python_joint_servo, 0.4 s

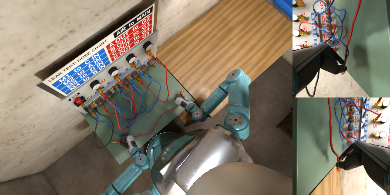R joints 56 58 -120 135 -29 -90 61, 328 -272 925, 44 -54 -72, 83 55 10, 0, tips 14 38 125, 17 56 126, 6 45 64. L joints 31 49 -88 133 -29 -87 38, 344 211 926, 46 54 -70, -79 61 -5, 0, tips 13 -35 125, 16 -52 126, 6 -44 68. Torso joints 412. Base. Camera 236 106 2104, 19 -16 -97, -64 -77 0
right.servo_j([0.973, 1.009, -2.096, 2.361, -0.512, -1.574, 1.072])
right.gripper.move(0.000)
right.move_thumb(0.014, 0.038, 0.125)
right.move_index(0.017, 0.056, 0.126)
right.move_middle(0.006, 0.045, 0.064)
left.servo_j([0.534, 0.862, -1.533, 2.314, -0.508, -1.524, 0.656])
left.gripper.move(0.000)
left.move_thumb(0.013, -0.035, 0.125)
left.move_index(0.016, -0.052, 0.126)
left.move_middle(0.006, -0.044, 0.068)
torso.move(0.412)
base.move(0.000, 0.000, 0.000)

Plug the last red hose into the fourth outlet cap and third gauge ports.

right.servo_j([1.014, 1.220, -2.137, 2.325, -0.756, -1.113, 1.078])
right.move_thumb(0.016, 0.047, 0.122)
right.move_index(0.018, 0.047, 0.123)
right.move_middle(0.006, 0.044, 0.067)
left.servo_j([0.574, 0.928, -1.621, 2.372, -0.528, -1.284, 0.531])
left.move_thumb(0.016, -0.044, 0.122)
left.move_index(0.019, -0.043, 0.123)
